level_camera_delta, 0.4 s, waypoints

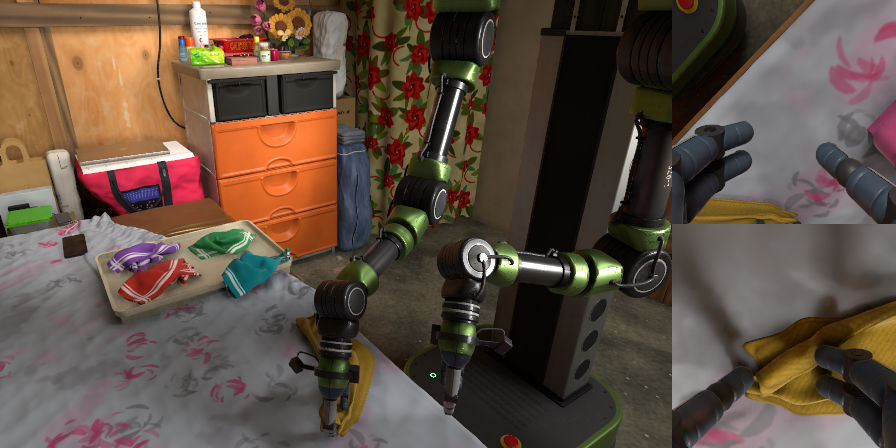R -5 703 657, 1 100 7, 19 -7 98, 43, tips 0 -31 146, 12 30 147, -12 30 146. L 196 600 611, 0 100 0, -27 0 -96, 45, tips 0 32 146, 12 -30 146, -12 -30 147. Base. Camera 1192, 0 41 91, 100 0 0

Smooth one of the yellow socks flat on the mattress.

R502502506499500500485t500508500i500492500m500493500 L500500500500500500501t500500500i500500500m500499499 B500500500
